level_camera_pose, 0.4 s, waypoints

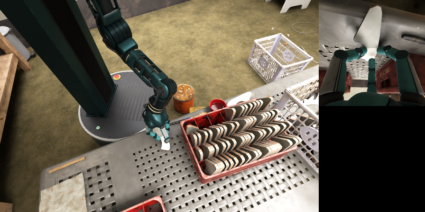R -53 674 314, 18 93 -31, 98 -18 4, 28, tips 0 -22 152, 19 11 152, -19 11 152. Camera 697, -8 81 58, 99 10 0
R487668329518593469598482504028t500500500i500500500m500500500

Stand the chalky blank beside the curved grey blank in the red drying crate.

R487670329518593469598482505005t500506498i492495497m508495497
